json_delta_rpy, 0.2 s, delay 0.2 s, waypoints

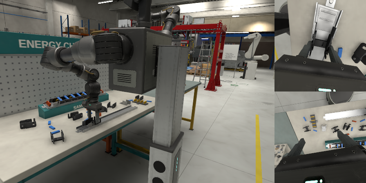R 326 -490 444, 0 0 -100, 0 100 0, 110. L 367 22 36, 0 0 -100, 100 -10 0, 57. Base. Camera -346 802 476, 45 -86 -23, -88 -47 4

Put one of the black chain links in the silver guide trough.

{"right": {"position": {"x": -0.3, "y": -0.4, "z": 0.3}}, "left": {"position": {"x": 0.2, "y": -0.2, "z": -3.9}, "grip": 0.44}}
